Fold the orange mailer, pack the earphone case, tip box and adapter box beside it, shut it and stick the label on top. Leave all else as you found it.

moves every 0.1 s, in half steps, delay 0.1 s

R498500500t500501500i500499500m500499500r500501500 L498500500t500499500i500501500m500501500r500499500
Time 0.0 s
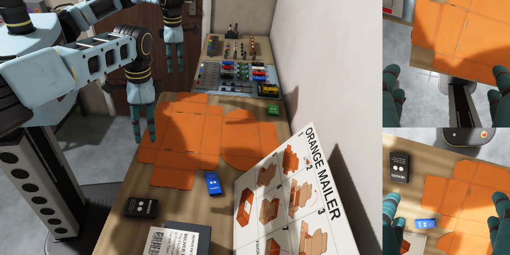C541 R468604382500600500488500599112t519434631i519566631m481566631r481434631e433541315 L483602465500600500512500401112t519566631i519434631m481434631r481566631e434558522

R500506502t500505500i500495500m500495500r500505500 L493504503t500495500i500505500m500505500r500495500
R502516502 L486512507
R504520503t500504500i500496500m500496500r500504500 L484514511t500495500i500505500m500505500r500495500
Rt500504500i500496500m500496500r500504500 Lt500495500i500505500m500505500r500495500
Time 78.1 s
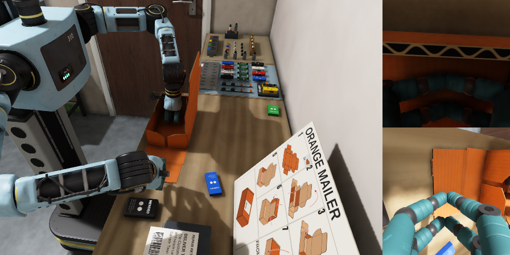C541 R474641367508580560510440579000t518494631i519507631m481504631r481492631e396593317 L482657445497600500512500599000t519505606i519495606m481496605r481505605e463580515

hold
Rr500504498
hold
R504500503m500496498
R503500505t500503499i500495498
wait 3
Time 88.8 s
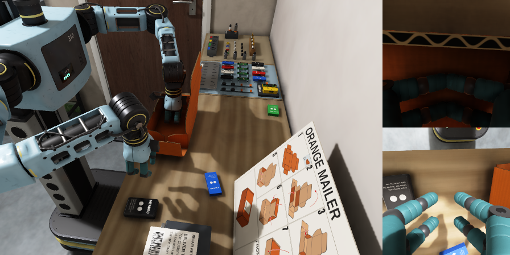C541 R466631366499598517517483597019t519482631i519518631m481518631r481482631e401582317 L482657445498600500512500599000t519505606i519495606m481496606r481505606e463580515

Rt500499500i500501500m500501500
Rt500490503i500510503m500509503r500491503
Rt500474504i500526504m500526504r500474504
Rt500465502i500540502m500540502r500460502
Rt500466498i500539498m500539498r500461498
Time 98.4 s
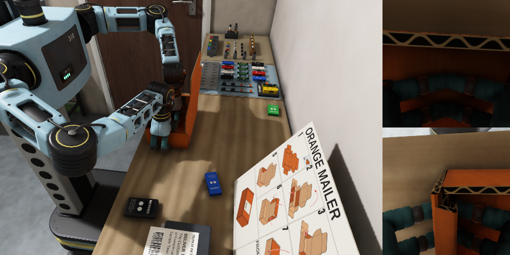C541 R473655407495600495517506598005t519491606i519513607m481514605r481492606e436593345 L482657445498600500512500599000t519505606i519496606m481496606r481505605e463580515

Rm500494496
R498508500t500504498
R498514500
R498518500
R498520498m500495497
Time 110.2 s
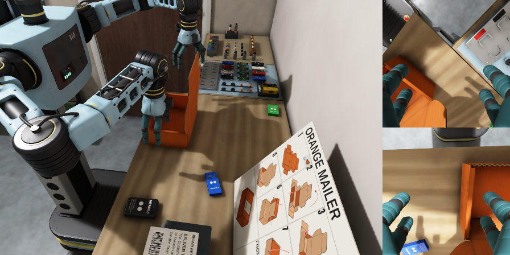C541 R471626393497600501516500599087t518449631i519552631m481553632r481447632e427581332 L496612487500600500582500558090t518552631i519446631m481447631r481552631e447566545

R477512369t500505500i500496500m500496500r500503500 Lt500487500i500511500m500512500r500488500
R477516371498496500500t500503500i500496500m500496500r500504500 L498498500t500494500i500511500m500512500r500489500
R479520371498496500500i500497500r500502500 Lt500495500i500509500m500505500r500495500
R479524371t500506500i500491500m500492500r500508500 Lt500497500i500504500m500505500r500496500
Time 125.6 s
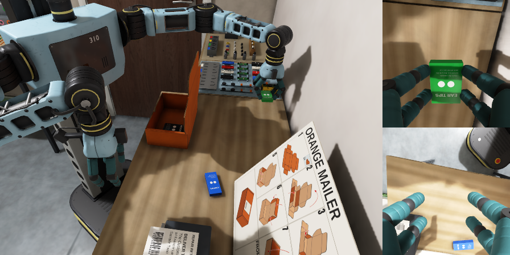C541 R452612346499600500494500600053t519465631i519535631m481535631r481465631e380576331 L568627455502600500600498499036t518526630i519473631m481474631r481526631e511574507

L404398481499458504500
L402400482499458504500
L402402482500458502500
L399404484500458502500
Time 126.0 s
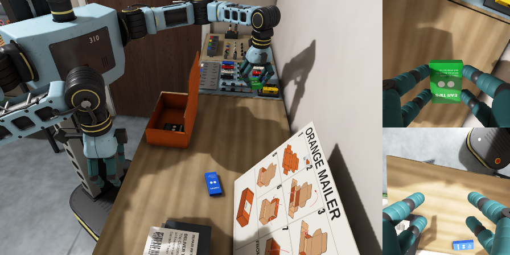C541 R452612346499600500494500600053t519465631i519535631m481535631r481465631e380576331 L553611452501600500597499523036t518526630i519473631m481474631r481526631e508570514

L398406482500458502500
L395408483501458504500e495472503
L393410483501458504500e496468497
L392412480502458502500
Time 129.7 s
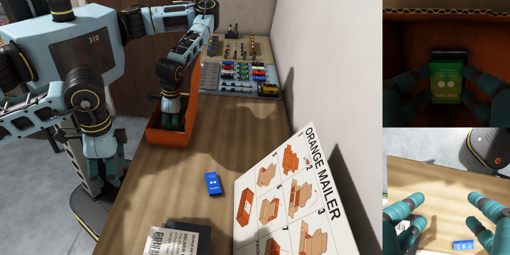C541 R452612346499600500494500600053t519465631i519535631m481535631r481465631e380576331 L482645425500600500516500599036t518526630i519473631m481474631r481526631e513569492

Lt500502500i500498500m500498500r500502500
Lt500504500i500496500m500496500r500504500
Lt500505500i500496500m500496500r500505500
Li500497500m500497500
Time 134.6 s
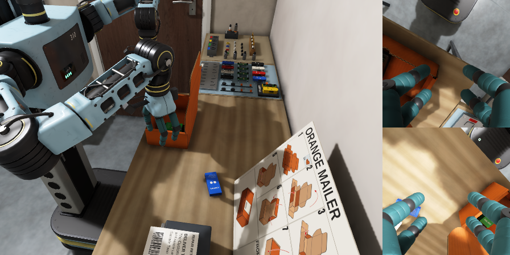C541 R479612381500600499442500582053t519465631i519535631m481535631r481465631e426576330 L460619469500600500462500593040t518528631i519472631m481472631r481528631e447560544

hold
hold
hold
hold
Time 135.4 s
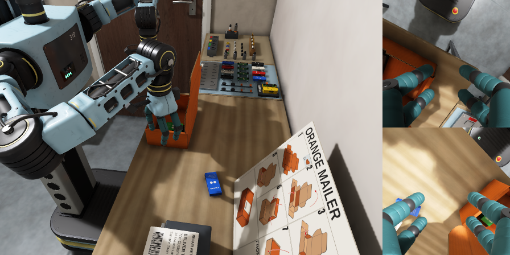C541 R481613380499600500450500587053t519465631i519535631m481535631r481465631e426576330 L463619470500600500471500596029t518523631i519478631m481478631r481522631e447561545

R519520477500548500500 L540490522500548500500t500496501
R520520480500548500500 L540490522500548498500t500496500m500504500
R522520482498548498500 L540490522500548498500t500497499i500504499m500504499r500496499
R524520482498548498500 L540490522500548498500t500493498i500510497m500510497r500490497
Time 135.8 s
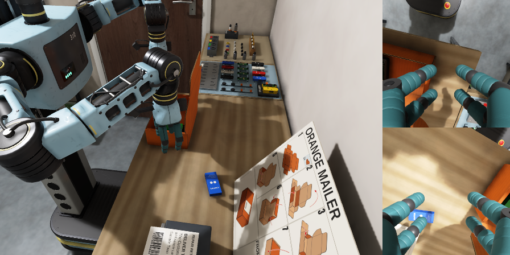C541 R484616376499600500475500597053t519465631i519535631m481535631r481465631e426578330 L470617474500600500498500600022t518519631i519481631m481481631r481518631e446563547

R525520485498548498500 L538490522500548500500t500499500i500501500m500501500r500500501
R525520485500548500500 L539492520500548500500t500502501m500498501r500502501e497498504
R525520487500548500500 L541492520500546500500i500496502
R527518487500548500500 L540490522500546498500
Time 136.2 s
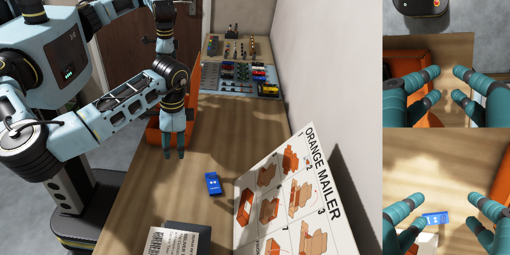C541 R489620373499600500503500600053t519465631i519535631m481535631r481465631e427579331 L477616477499600500526500597017t518517631i519484630m481484630r481516631e445563547

R527518489500548498500 L540490522500548498500
R529518489500546498500e516498513 L540490522500548498500r500501500
R529518489500546498500 L540490522500548498500
R531518490498546500500 L541490520500548498500
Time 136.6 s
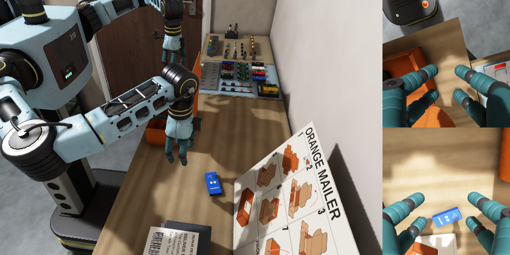C541 R494623371499600500530500595053t519465631i519535631m481535631r481465631e429580333 L484614481500600500551501586020t518518631i519482631m481482631r481518631e445563547

R530518492500548498500 L539490520500548498500
R530518492500548498500 L540490522500546500500
R528518491500548498500 L544490525500544500500
R528516491498548500500 L544488525500540500500
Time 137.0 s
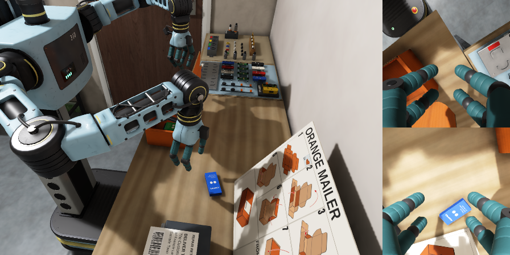C541 R499627370499600500555500584053t519465631i519535631m481535631r481465631e431581336 L491613485499600500572501569020t518518631i519482631m481482631r481518631e446564546

R530516494498548500500 L533492517500528498500
R530518494500548500500
R530518494500548498500
R530518494500546498500
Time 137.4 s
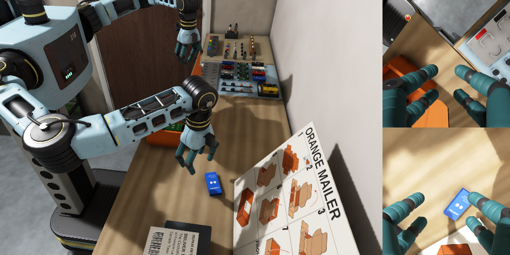C541 R504630369499600500576501565053t519465631i519535631m481535631r481465631e435582339 L496612487500600499582501558020t518518631i519482631m481482631r481518631e447564546

R530518494498546498500
R530518494498546498500
R529520496500548498500
R527522495500548498500
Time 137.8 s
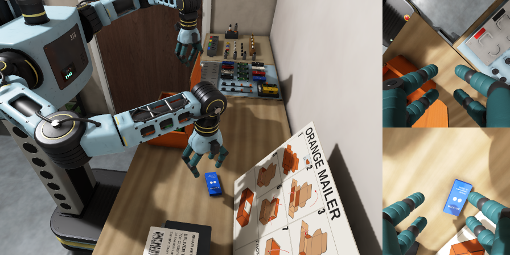C541 R510633368500600500590501543053t519465631i519535631m481535631r481465631e438583343 L496612487500600500582500558020t518518631i519482631m481482631r481518631e447564546

R527528495500544500500
R525534495498538500500
R519528498500526500500
hold
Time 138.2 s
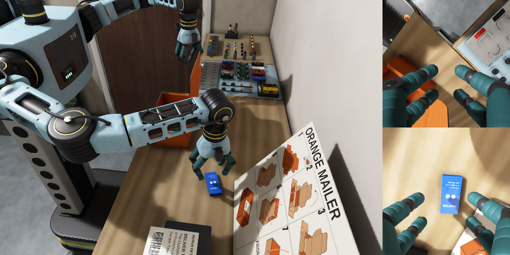C541 R515638367499600500598501519053t519465631i519535631m481535631r481465631e441585349 L496612487500600500582500558020t518518631i519482631m481482631r481518631e447564546

R500504498500504498500
hold
R496498499
hold
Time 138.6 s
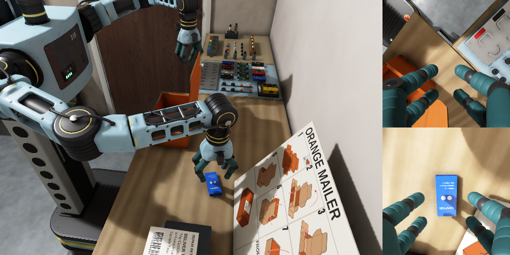C541 R515639367500600500599500516053t519465631i519535631m481535631r481465631e441585349 L496612487500600500582500558020t518518631i519482631m481482631r481518631e447564546

R498518500
R500552498e502512511
R498570498t500512500i500488500m500488500r500512500e504520513
R498562498e502518513
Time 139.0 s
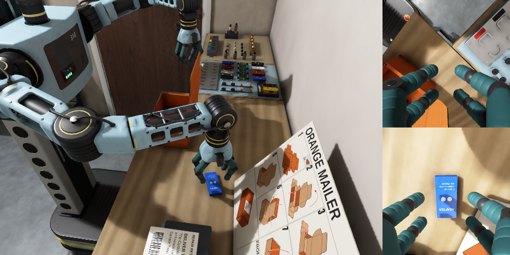C541 R516644367500600500599500516053t519465631i519535631m481535631r481465631e441587350 L496612487500600500582500558020t518518631i519482631m481482631r481518631e447564546

R498538500t500512500i500488500m500488500r500512500e500518510
R498516500t500502500i500496499m500496499r500504499
Rt500505499i500491498m500492498r500509498
Rt500509498i500486496m500487496r500514496
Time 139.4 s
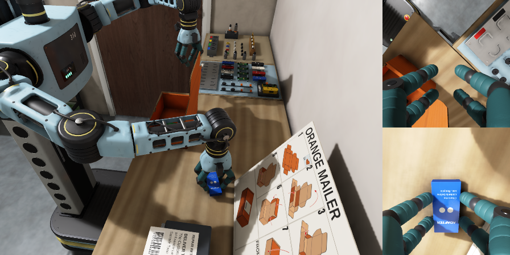C541 R516650366500600500599500516033t519476631i519525631m481525631r481475631e441589350 L496612487500600500582500558020t518518631i519482631m481482631r481518631e447564546

Rt500510497i500485496m500485496r500514496
Rm500486496r500514496
R496500499
R496492499
R484474497500496500500
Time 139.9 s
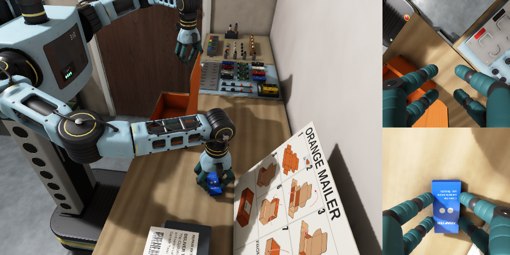C541 R516650366500600500599500516030t519477631i519524631m481523631r481477631e441589350 L496612487500600500582500558020t518518631i519482631m481482631r481518631e447564546

R458450494500490500500 L498498500
R428436494500482500500
R401436496500470500500
R387446506500460500500
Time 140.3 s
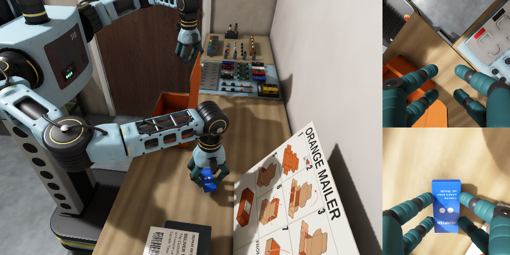C541 R507641366501600500597499524030t519477631i519524631m481523631r481477631e434587340 L496612487500600500582500558020t518518631i519482631m481482631r481518631e447564546

R382454519500454502500e434482430
R384462538500454502500
R391464556499454504500
R403468577501454504500
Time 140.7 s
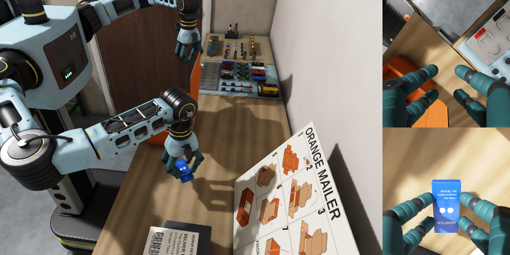C541 R488635371501600499588499548030t519477631i519524631m481523631r481477631e424584329 L496612487500600500582500558020t518518631i519482631m481482631r481518631e447564546

R420470592502452502500
R438472606502452502500
R456476616502452502500
R471478623500454502500
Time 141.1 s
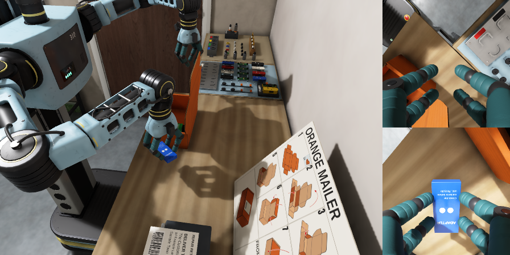C541 R477630387501600500572500570030t519477631i519524631m481523631r481477631e426584331 L496612487500600500582500558020t518518631i519482631m481482631r481518631e447564546

R485482626500454502500
R495482626500454500500e570494579
R506484626502454500500e567490585
R514486625502454500500
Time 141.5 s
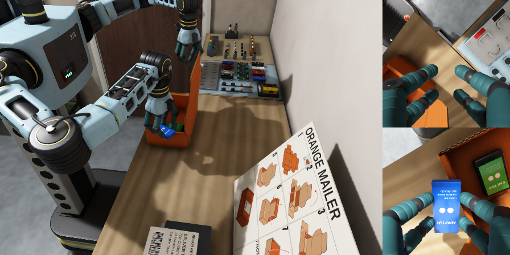C541 R476627407500600499551501586030t519477631i519524631m481523631r481477631e437583343 L496612487500600500582500558020t518518631i519482631m481482631r481518631e447564546

R520490624502452500500
R526490624502454498500
R531492622502456498500
R533500619502466498500
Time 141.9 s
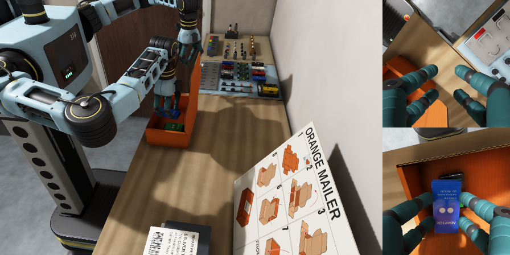C541 R480626428499600500526501596030t519477631i519524631m481523631r481477631e446582361 L496612487500600500582500558020t518518631i519482631m481482631r481518631e447564546

R536510613500478498500
R531516590
R520512553
hold
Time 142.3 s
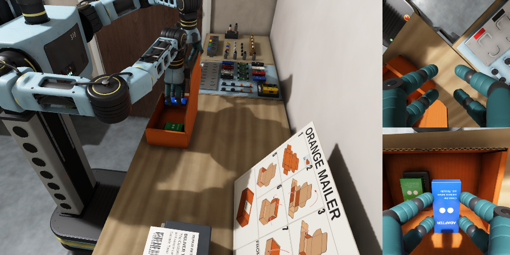C541 R486628445499600499517501599030t519477631i519524631m481523631r481477631e450581378 L497612488500600500582500558020t518518631i519482631m481482631r481518631e447564546

hold
hold
hold
R498536500
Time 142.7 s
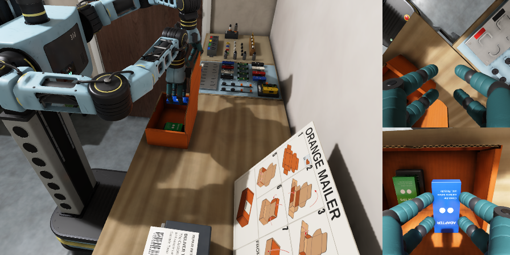C541 R486628445500600500517500599030t519477631i519524631m481523631r481477631e450581378 L496612487500600500582500558020t518518631i519482631m481482631r481518631e447564546

R498572500e498528502
R498602498e494542499
R498606498e493544503
R496584497e493540503
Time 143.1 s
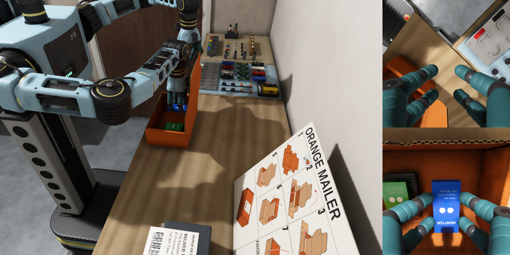C541 R486642445500600499517501599030t519477631i519524631m481523631r481477631e449587378 L496612487500600500582500558020t518518631i519482631m481482631r481518631e447564546

R496558497e495526503
R496530497
R498516498t500506498i500489497m500490497r500510497
Rt500502499i500496499m500497499r500503499
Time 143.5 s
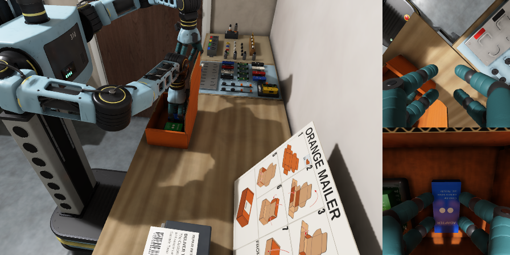C541 R486649445500600500517500599030t519477630i519524631m481523631r481477631e449590378 L496612487500600500582500558020t518518631i519482631m481482631r481518631e447564546

Rt500499500i500501500m500501500r500499500
Rt500497500i500503500m500503500r500497500
Rt500495500i500505500m500505500r500495500
Rt500495500i500505500m500505500r500495500
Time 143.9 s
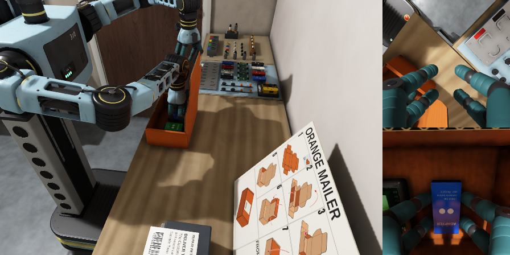C541 R486650445500600500517500599037t519474630i519527631m481526631r481474631e448591378 L497612487500600500582500558020t518518631i519482631m481482631r481518631e447564546

hold
R496496499
hold
R498494500
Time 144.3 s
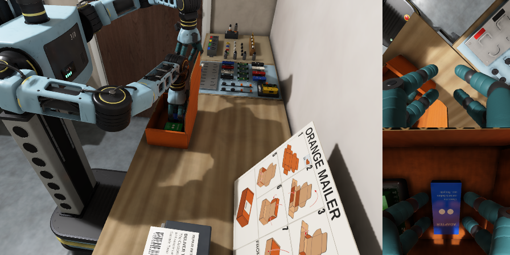C541 R486650445500600500517500599043t519470630i519530631m481530631r481470631e449591378 L496612487500600500582500558020t518518631i519482631m481482631r481518631e447564546

R498488498
R498472498
R496452497
R496426497
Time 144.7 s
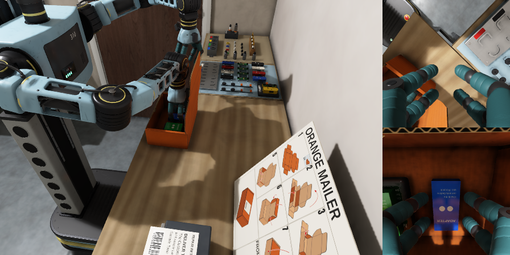C541 R486646445500600500517500599043t519470630i519530631m481530631r481470631e449589378 L496612487500600500582500558020t518518631i519482631m481482631r481518631e447564546

R496406497500498500500t500505500i500494500m500495500r500506500
R496406491502486500500t500511500i500488500m500489500r500512500
R494420480502470498500t500508500i500492500m500492500r500508500
R490436467502460498500t500503500i500494499m500494499r500505499
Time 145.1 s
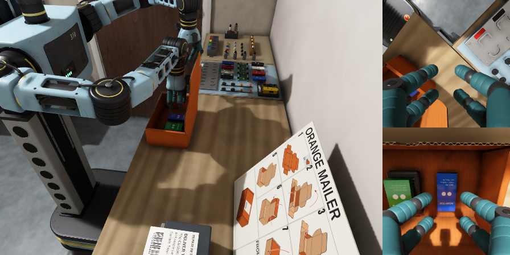C541 R486632444501600501511499599027t519479630i519522631m481522631r481478631e450583376 L496612488500600499582500558020t518518631i519482631m481482631r481518631e447564546

R488448457503454496500t500503500i500496500m500497500r500504500
R486454448503454496500t500501500i500496499r500503499e493476445
R485460444503454496500t500505499i500492498m500492498r500508498
R483462442502454498500t500500501i500499500m500499500r500501500
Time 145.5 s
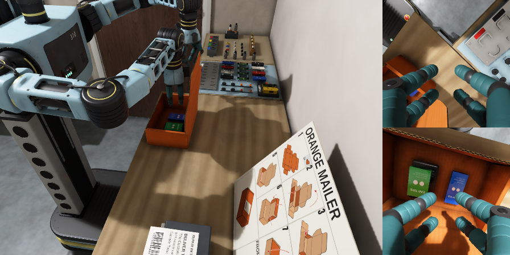C541 R484624436503600503484498599020t519481630i519517630m481519630r481482630e448579367 L496612487500600500582500558020t518518631i519482631m481482631r481518631e447564546

R481464441502454498500t500504500i500494499m500495499r500506499
R484466440504452499500t500500501i500500501m500500501r500499501
R484468440504454499500t500504499i500494499m500494499r500506499
R486468438503454496500t500499500i500504501m500502501r500496501
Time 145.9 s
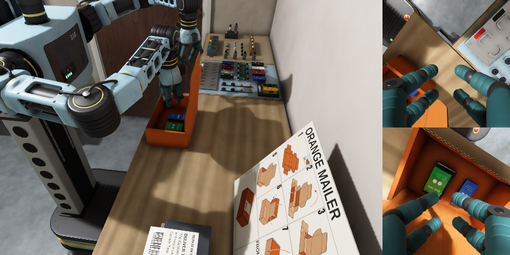C541 R482618427503600506458496591014t519483631i519514630m481515630r481486630e445578357 L496612487500600499582500558020t518518631i519482631m481482631r481518631e447564546

R488466438503454496500 L498496498500502500500
R490464439503454496500 L502482488498514500500e506488491
R494464440502454498500r500498501 L509468477496530499500
R498462440502454498500 L515458466494540501500
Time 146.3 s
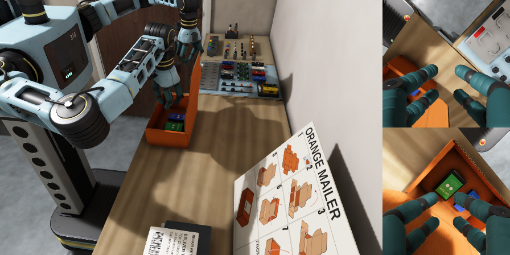C541 R480612417503600509436495577019t519482631i519517631m481517631r481482631e441577348 L497610486500600498585501552020t518518631i519482631m481482631r481518631e447563545

R504462442502454498500 L518454461492546500500
R509460445503452496500 L521456457490546500500
R515458448503452496500 L521456457490546498500
R522458453503454496500 L521458455490546498500
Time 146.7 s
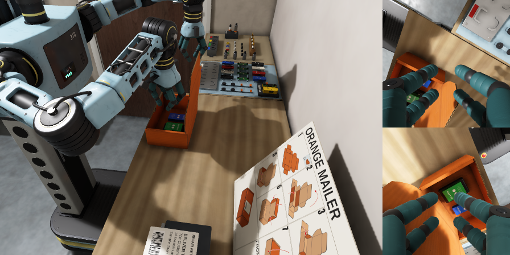C541 R482606408502599511418495556019t519482631i519518631m481517631r481482631e438575343 L501602479498600494596503528020t518518631i519482631m481482631r481518631e451561539

R529458457503454496500e493474493 L521460455492546498500
R538460461503454496500e500464502 L522464453492546498500
R544464464503454496500e504464509 L522470453492546500500
R553476470503458496500 L521488455492544500500
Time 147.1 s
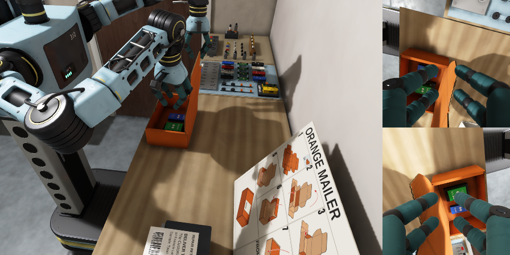C541 R488599401500599513406496533019t519482631i519518631m481517631r481482631e437571342 L505596472496599490600504502020t518518631i519482631m481482631r481518631e456559532

R556488476503466496500 L518508459492540498500e520502461
R542496484502478498500 L512516472494528499500
R522500492500488498500 L505512485
hold
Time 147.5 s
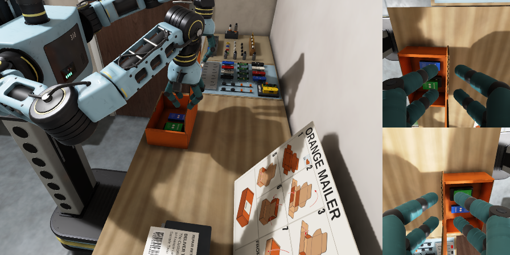C541 R496598398498599515402496517019t519482631i519518631m481517631r481482631e439569345 L508598466494599487598504483020t518518631i519482631m481482631r481518631e458559527

hold
hold
hold
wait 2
R499498504
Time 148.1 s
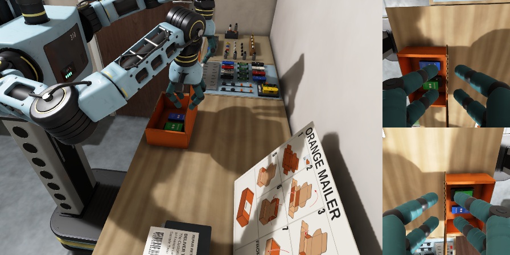C541 R496598398499599514401497517019t519482631i519518631m481517631r481482631e439569345 L508598466494599487598504483020t518518631i519482631m481482631r481518631e458559527

hold
hold
hold
hold
R496522499 L496522499
